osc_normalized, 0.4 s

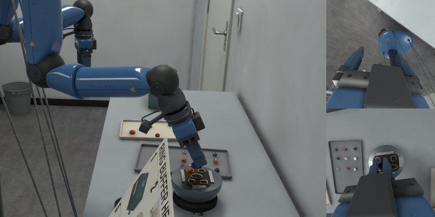R 403 -454 967, 43 -12 -89, -27 -96 0, 16. L 263 288 982, 0 0 -100, 0 -100 0, 94. Base. Camera -38 -1316 1486, 34 86 -37, 94 -35 5

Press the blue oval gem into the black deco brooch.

[-0.016, -0.076, -0.050, 0.003, -0.003, -0.065, 0.99, 0.000, 0.000, 0.000, 0.000, 0.000, 0.000, -1.00, 0.000, 0.000, 0.000]
